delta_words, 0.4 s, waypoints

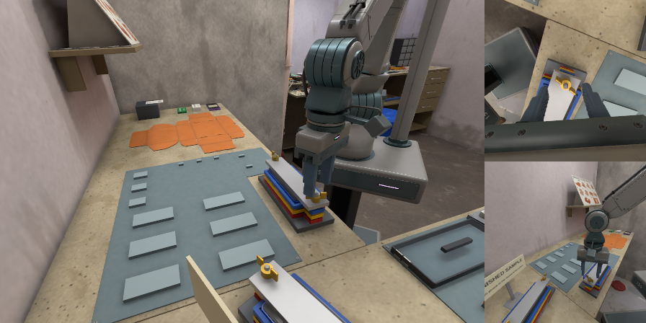R 141 267 393, 0 100 0, -73 0 -69, 50. Base. Camera 371, -2 47 88, 100 4 0

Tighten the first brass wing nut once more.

R up 78 ccw 1 B500500500
